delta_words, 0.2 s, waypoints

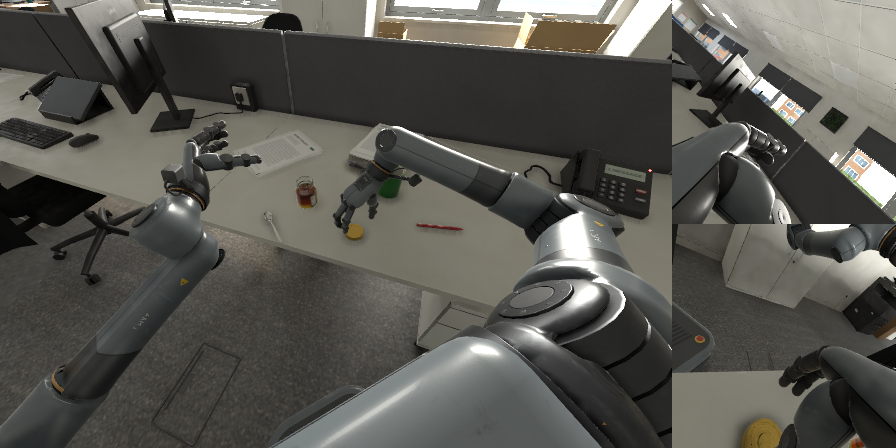R 62 494 450, 1 100 0, -88 1 -47, 77, tips 17 1 124, 28 93 125, 6 95 125, -13 40 66. L -205 259 449, 67 8 74, 72 18 -67, 96, tips 17 13 122, 29 -106 123, 6 -107 125, -18 -107 121. Camera 1303, 0 75 66, 100 0 0

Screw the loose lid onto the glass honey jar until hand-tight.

R down 6 tipaway 0 close 11t500499500i500501500m500499500r500501500 L right 3 down 47 away 25 tipnear 4 cw 6 tipleft 2i500500500m500500500
